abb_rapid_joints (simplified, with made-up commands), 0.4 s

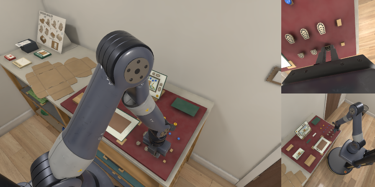R joints 21 44 111 0 24 -21, 384 -125 40, 0 0 -100, 0 -100 0, 17. Torso joints 545. Base. Camera 61 -285 764, 58 43 -69, 59 -81 -1
MoveAbsJ [21.2,44.4,111.1,0.1,24.3,-21.2], v10, fine, tool0;
g_MoveTo 17.1;
Set_torso [545.4];
Set_base [0.0,0.0,0.0];

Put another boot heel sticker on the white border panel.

MoveAbsJ [16.3,41.3,111.0,0.0,27.5,-6.5], v100, fine, tool0;
g_MoveTo 13.2;
Set_base [0.0,0.2,0.0];
